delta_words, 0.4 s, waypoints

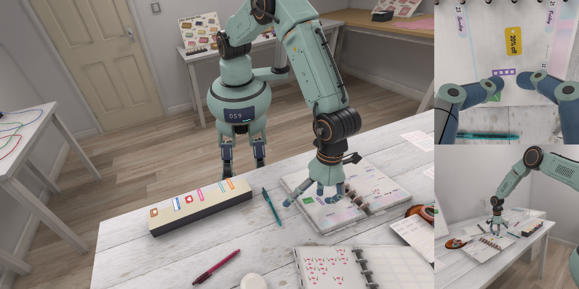R 234 553 400, 1 100 -2, -25 -2 -97, 81, tips 0 -12 147, 18 10 147, -98 56 127. Base. Camera 1353, -9 62 78, 99 14 0

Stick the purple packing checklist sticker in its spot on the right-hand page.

R right 1 down 4 near 4 tipnear 3 cw 2 tipright 1 close 1t500500500i500500500m501500501 B500500500
